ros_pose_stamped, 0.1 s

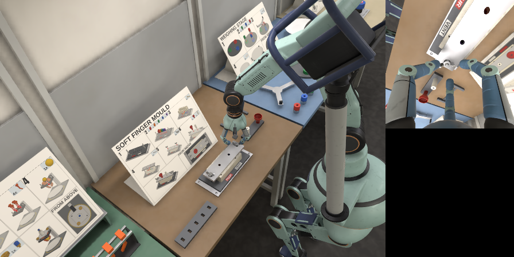R 337 144 108, 1 1 -100, 100 9 1, 46, tips 0 -31 146, 26 16 147, -27 16 146. Base. Camera -185 866 1146, 50 -47 -73, -77 -63 -12
pose: {position: {x: 0.3373, y: 0.1436, z: 0.1077}, orientation: {x: -0.674, y: -0.739, z: -0.005, w: 0.000}}
gripper: {position: 0.0457}
thumb: {thumb_x: 0.0000, thumb_y: -0.0307, thumb_z: 0.1463}
index: {index_x: 0.0264, index_y: 0.0156, index_z: 0.1466}
middle: {middle_x: -0.0269, middle_y: 0.0159, middle_z: 0.1464}
base: {forward: 0.0000, left: 0.0000, turn_left: 0.000}

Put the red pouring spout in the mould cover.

pose: {position: {x: 0.3375, y: 0.1402, z: 0.1072}, orientation: {x: -0.687, y: -0.727, z: -0.008, w: 0.010}}
gripper: {position: 0.0476}
thumb: {thumb_x: 0.0000, thumb_y: -0.0334, thumb_z: 0.1463}
index: {index_x: 0.0290, index_y: 0.0171, index_z: 0.1466}
middle: {middle_x: -0.0287, middle_y: 0.0168, middle_z: 0.1463}
base: {forward: 0.0000, left: -0.0001, turn_left: 0.000}
